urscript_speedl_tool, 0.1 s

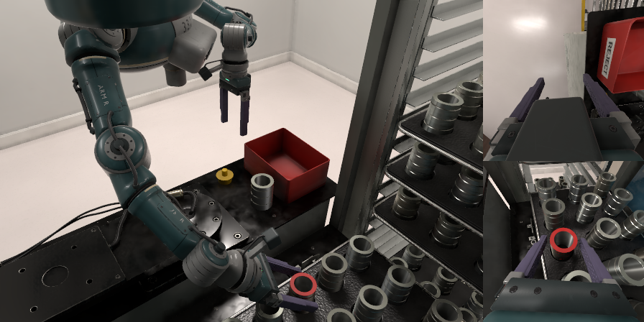R 118 635 419, 75 63 21, 27 0 -96, 66. L -19 548 858, -2 99 -10, 57 -7 -82, 80. Camera 701, 0 62 79, 100 0 0

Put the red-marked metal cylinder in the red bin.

speedl(in_tool([0.000, 0.000, 0.000, 0.00, 0.00, 0.00]), a=5) # right
rq_move(169) # right
speedl(in_tool([0.000, 0.000, 0.000, 0.00, 0.00, 0.00]), a=5) # left
rq_move(0) # left
